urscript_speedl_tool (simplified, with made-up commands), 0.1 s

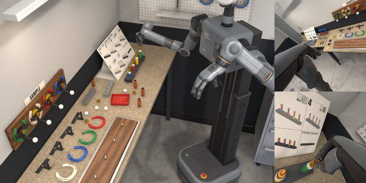R -18 1291 2233, 0 100 -1, -45 1 89, 0, tips 15 38 122, 24 55 124, 6 47 120, -13 41 60. L 281 888 1115, 0 100 0, 90 0 44, 96, tips 17 13 122, 29 -106 123, 6 -107 125, -18 -107 121. Base. Camera 2318, -2 63 78, 100 3 0

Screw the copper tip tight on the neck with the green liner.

right: speedl(in_tool([0.000, 0.000, 0.000, 0.00, 0.03, 1.98]), a=5)
right: rq_move(255)
right: set_thumb([-0.004, 0.015, -0.002])
right: set_index([0.000, -0.012, -0.010])
right: set_middle([0.000, -0.013, -0.003])
right: set_ring([0.000, 0.010, -0.009])
left: speedl(in_tool([0.000, 0.000, 0.000, 0.00, 0.00, 0.00]), a=5)
left: rq_move(0)
left: set_thumb([0.000, 0.000, 0.000])
left: set_index([0.000, 0.000, 0.000])
left: set_middle([0.000, 0.000, 0.000])
left: set_ring([0.000, 0.000, 0.000])
set_base([0.000, 0.000, 0.00])
